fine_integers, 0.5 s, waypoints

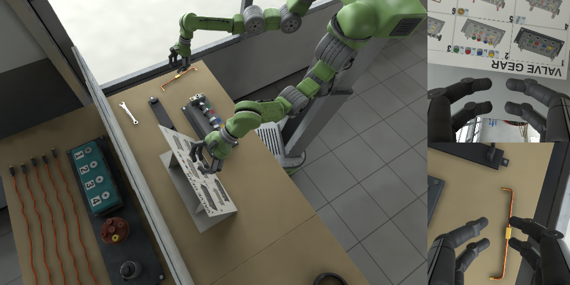R 675 -144 112, 31 23 -92, 71 -71 6, 30, tips 18 -23 147, 18 23 147, -18 23 147, -18 -22 147. L 584 520 328, 60 28 -75, -50 86 -7, 17, tips 19 17 131, 18 -17 131, -18 -16 130, -18 17 131. Base. Camera 580 841 1119, -6 -46 -89, -100 7 3
67502,-14353,11192,-27573,-11626,-5771,2969,1822,-2266,14710,1842,2303,14652,-1842,2275,14667,-1842,-2237,14651,58386,51970,32827,-6603,23283,1498,1743,1870,1651,13078,1842,-1692,13088,-1842,-1633,13047,-1842,1651,13062,0,0,0

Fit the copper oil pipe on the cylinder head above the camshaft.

69244,-17186,8112,-27733,-9641,-6153,2978,1823,-2264,14715,1842,2255,14674,-1842,2297,14691,-1842,-2271,14660,58384,51905,32857,-6607,23284,1505,1785,1871,1646,13078,1842,-1717,13083,-1842,-1613,13054,-1842,1629,13069,-13,-23,0
